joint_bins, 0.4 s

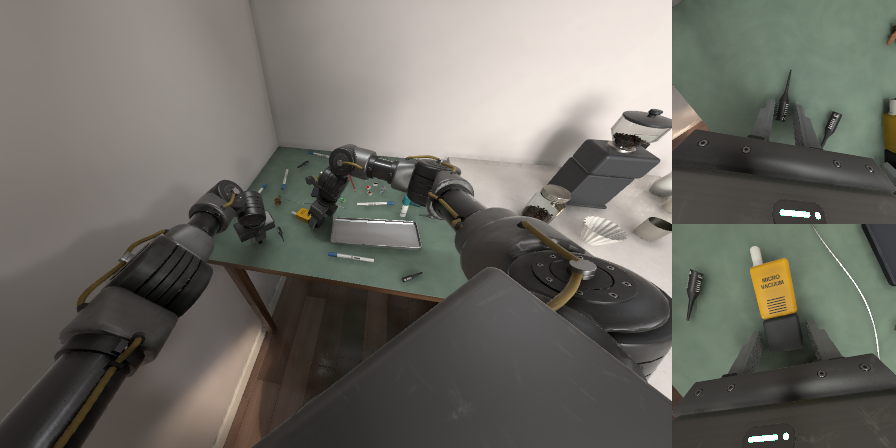R joints 67 38 -69 77 -70 -21 -89, 645 -295 903, 31 16 -94, 45 -89 0, 62. L joints 73 -24 -63 14 -54 -45 -75, 680 -80 902, 37 1 -93, 5 -100 0, 26. Torso joints 803. Camera 118 -43 1498, 58 -36 -73, -53 -85 0

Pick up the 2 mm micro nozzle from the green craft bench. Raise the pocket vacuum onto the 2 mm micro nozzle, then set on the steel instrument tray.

128 128 128 128 128 128 128 143 125 131 136 135 130 119 123 61 127
